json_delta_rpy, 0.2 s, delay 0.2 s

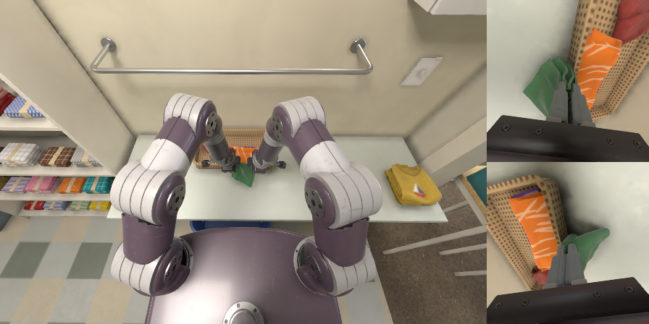R 474 -49 117, 37 13 -92, -93 0 -37, 4. L 481 47 119, 39 -13 -91, 92 0 39, 9. Base. Head 0 57. Camera 13 0 873, 54 0 -84, 0 -100 0

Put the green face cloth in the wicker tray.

{"right": {"position": {"x": 18.5, "y": 0.3, "z": -2.3}, "rotation": {"roll": 0.0, "pitch": -1.0, "yaw": -0.1}, "grip": 0.05}, "left": {"position": {"x": 17.9, "y": 0.1, "z": -2.4}, "rotation": {"roll": 0.0, "pitch": -1.0, "yaw": -0.3}, "grip": 0.07}}
